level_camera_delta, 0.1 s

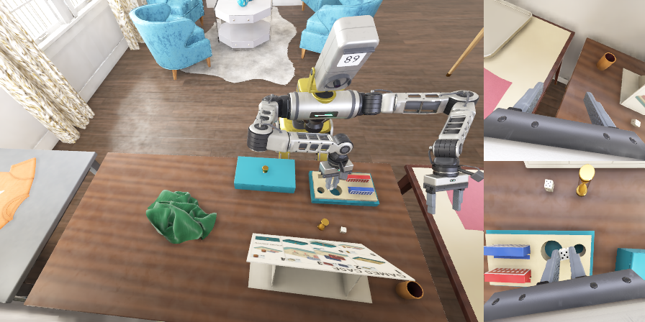R 324 806 425, 4 96 -27, -99 0 -15, 18. L 652 736 288, 8 71 -70, -99 -1 -12, 78. Base. Camera 1674, -5 82 57, 100 6 0

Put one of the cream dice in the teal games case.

R486491551501516500496 L500500500 B500500500
